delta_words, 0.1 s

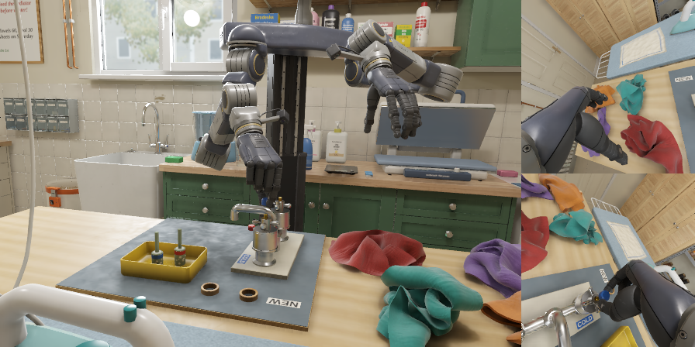R 16 190 728, 0 100 0, 46 0 -89, 6, tips 16 32 124, 16 60 125, 7 45 63, -10 42 56, -22 42 51. L 267 42 782, 0 100 0, -28 0 96, 96, tips 15 12 123, 21 -106 124, 4 -106 125, -13 -107 122, -28 -104 102. Base. Camera 352, 0 18 98, 100 -3 0

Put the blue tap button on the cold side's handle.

R down 13 tipaway 0 close 6t501511497i502489496m500500500r500500500l501499500 L away 1 B500500500
